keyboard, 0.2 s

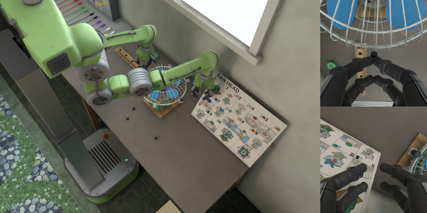R 206 1131 787, 0 100 1, -95 0 30, 20, tips 19 -18 146, 18 18 147, -18 19 147, -18 -18 147. L -88 1150 1004, -12 98 13, -74 0 -67, 0, tips 18 6 147, 18 -8 147, -18 -5 147, -18 7 147. Base. Camera 1350, 0 84 54, 100 0 0

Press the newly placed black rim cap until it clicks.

L> a1 f8 w3 thumb 0 -4 -1 index 0 5 -1 middle 0 5 -2 ring 0 -5 -2
